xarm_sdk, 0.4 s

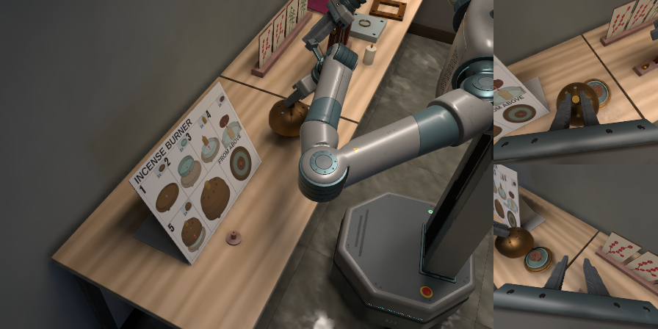R 557 -154 1009, 58 33 -75, 40 -91 -9, 39. L 543 124 979, 47 -26 -84, -48 -88 0, 21. Camera 370 1192 1867, 19 -65 -74, -95 -30 3
right.set_servo_cartesian([557.3, -154.5, 1008.9, -172.8, -41.3, 18.9])
right.set_gripper_position(257)
left.set_servo_cartesian([543.5, 123.5, 978.9, 179.7, -32.7, -28.3])
left.set_gripper_position(142)

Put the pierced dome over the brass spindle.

right.set_servo_cartesian([557.4, -154.4, 1008.9, -172.7, -41.4, 18.8])
left.set_servo_cartesian([543.5, 108.1, 981.1, 179.7, -32.7, -28.5])
left.set_gripper_position(110)
